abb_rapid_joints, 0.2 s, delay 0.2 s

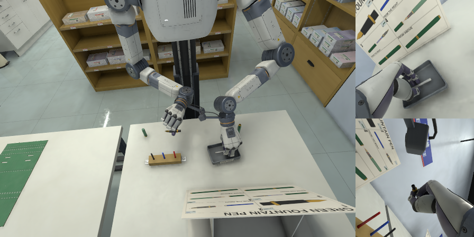R joints -6 8 -50 94 -99 -74 72, 450 -97 168, 69 -57 -44, 60 12 79, 0, tips 35 65 103, 21 42 63, 6 40 64, -10 38 59, -22 37 55. L joints 19 34 -63 98 -4 -66 78, 462 150 19, 0 -1 -100, -98 -18 0, 8, tips 14 -33 124, 23 -55 126, 5 -56 125, -10 -43 56, -22 -42 51. Torso joints 907. Base. Camera 863 4 755, -64 -7 -76, 2 99 -11
T_ROB_R: MoveAbsJ [-6.5,7.6,-50.0,94.3,-99.1,-74.0,72.3], vmax, fine, tool0;
T_ROB_R: g_MoveTo 0.0;
T_ROB_R: Set_thumb [35.0,65.0,103.3];
T_ROB_R: Set_index [20.8,42.2,63.4];
T_ROB_R: Set_middle [5.6,39.8,63.8];
T_ROB_R: Set_ring [-10.1,37.8,58.6];
T_ROB_R: Set_little [-22.0,37.2,54.7];
T_ROB_L: MoveAbsJ [19.4,33.8,-63.2,98.4,-3.7,-66.5,78.2], vmax, fine, tool0;
T_ROB_L: g_MoveTo 7.6;
T_ROB_L: Set_thumb [13.8,-33.1,124.4];
T_ROB_L: Set_index [22.9,-55.0,125.7];
T_ROB_L: Set_middle [5.4,-56.2,125.5];
T_ROB_L: Set_ring [-10.0,-43.3,55.7];
T_ROB_L: Set_little [-22.0,-41.9,51.1];
Set_torso [907.5];
Set_base [0.0,0.0,0.0];

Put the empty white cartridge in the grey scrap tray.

T_ROB_R: Set_thumb [29.7,79.9,83.8];
T_ROB_R: Set_index [20.4,41.9,62.7];
T_ROB_R: Set_middle [5.6,39.8,63.7];
T_ROB_R: Set_ring [-10.2,37.9,58.6];
T_ROB_R: Set_little [-21.5,37.2,54.8];
T_ROB_L: MoveAbsJ [21.3,36.6,-60.8,108.5,0.8,-74.8,75.1], vmax, fine, tool0;
T_ROB_L: g_MoveTo 25.5;
T_ROB_L: Set_thumb [14.9,-26.3,124.6];
T_ROB_L: Set_index [23.4,-67.4,125.5];
T_ROB_L: Set_middle [6.4,-67.3,125.8];
T_ROB_L: Set_ring [-9.9,-41.0,63.6];
T_ROB_L: Set_little [-21.5,-40.2,56.9];
